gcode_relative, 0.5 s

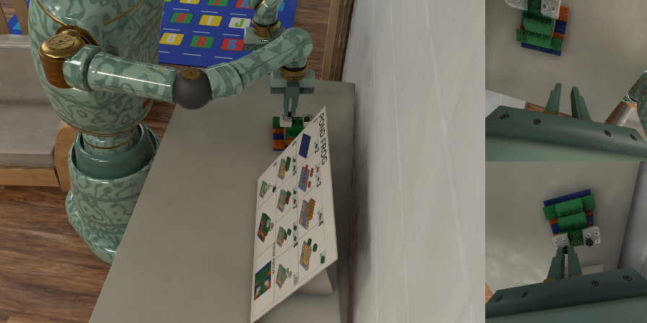R 598 2 869, 0 0 -100, 95 32 0, 8. L 487 116 904, 0 -1 -100, -95 -31 0, 19. Base. Camera 838 -1077 1790, -23 66 -71, 94 33 0

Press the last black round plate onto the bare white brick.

T1 G91 G1 X0.9 Y-0.8 Z-11.4 A0.5 B0.2 C0.0 S0.0
